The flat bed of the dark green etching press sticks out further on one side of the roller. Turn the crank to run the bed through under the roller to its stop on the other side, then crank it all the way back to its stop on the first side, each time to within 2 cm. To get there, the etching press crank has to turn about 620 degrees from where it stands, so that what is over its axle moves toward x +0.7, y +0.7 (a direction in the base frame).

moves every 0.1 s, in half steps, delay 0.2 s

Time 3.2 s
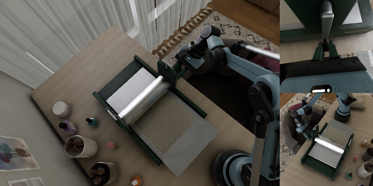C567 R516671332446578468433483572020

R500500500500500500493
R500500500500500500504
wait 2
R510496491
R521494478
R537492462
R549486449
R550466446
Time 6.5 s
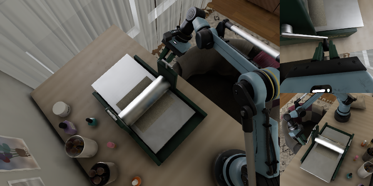C567 R506667343446578468433483572021

R563510432
R566492431
R563480432499498502500
R559464436
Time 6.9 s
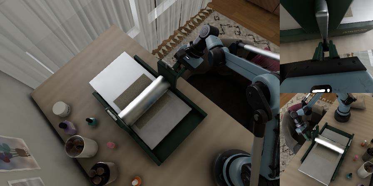C567 R519671330446578468433483572021

R550446446
R536428463
R521416477
R511408490
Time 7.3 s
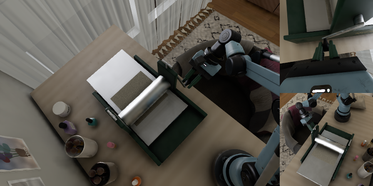C567 R529660319446578468433483572021

R500408500
R487408514
R477412527
R462424542
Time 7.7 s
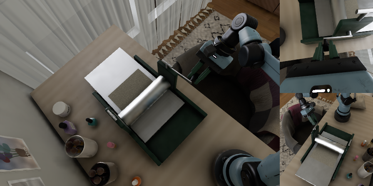C567 R529639318447578467432484572021

R451438555
R440464565
R435488572
R433504573
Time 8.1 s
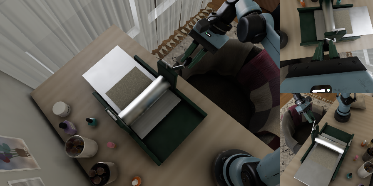C567 R521628327447578466432484572021

R433518571
R438534566
R446550557
R463562538
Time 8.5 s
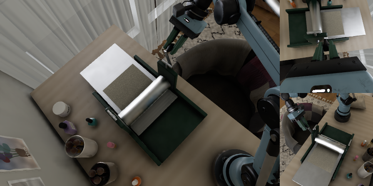C567 R508632341447578467432484572021

R479566523
R489558510
R496548505
R500536500
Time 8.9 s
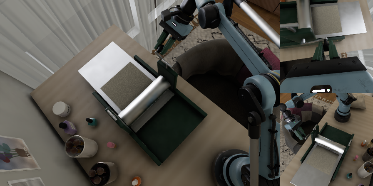C567 R502644347445577468433483572021

R501526498
hold
hold
R504496495
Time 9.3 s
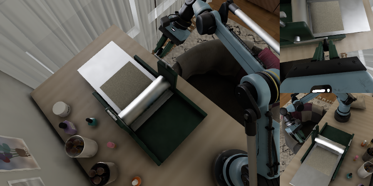C567 R502648348444577468433482572020

R507480494
R512454488
R517436481
R529430469
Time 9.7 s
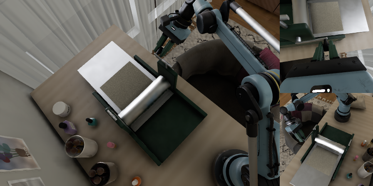C567 R502644347445577469433481572021

R539430456
R554442443
R562462434
R567492427
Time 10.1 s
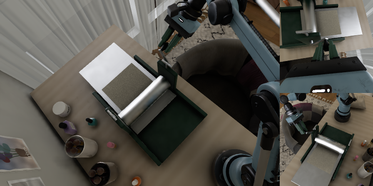C567 R509629340444577470434480572021

R567518429
R563536432
R559548436
R551560444
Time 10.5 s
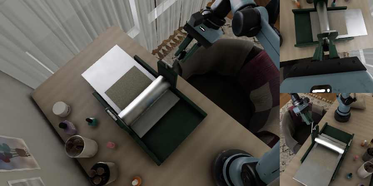C567 R522631326444577469434481572021

R541574457
R521586478
R503590497
R491592511
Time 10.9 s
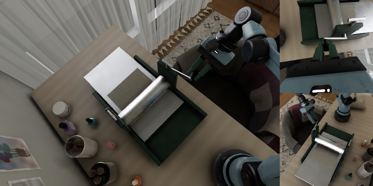C567 R530646317445577468433481572021

R481588522
R469580536
R457572547
R448554558
